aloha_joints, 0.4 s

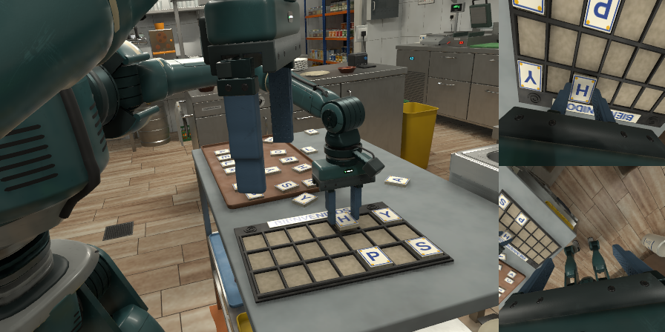R joints 99 21 -67 96 -78 115 -101, 412 -61 302, 0 0 -100, 0 -100 0, 110. L joints 90 59 -105 100 87 -75 -22, 458 312 31, 0 1 -100, -89 -45 -1, 39. Torso joints 410. Base. Camera 488 -353 404, -29 89 -36, 96 28 -9
[1.562, 1.031, -1.833, 1.738, 1.511, -1.308, -0.386, 0.35, 1.725, 0.365, -1.164, 1.668, -1.364, 2.010, -1.762, 1.00, 0.410, 0.000, 0.000, 0.000]

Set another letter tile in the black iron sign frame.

[1.546, 1.027, -1.836, 1.731, 1.501, -1.291, -0.386, 0.01, 1.725, 0.365, -1.164, 1.668, -1.364, 2.010, -1.762, 1.00, 0.410, 0.000, 0.000, 0.000]
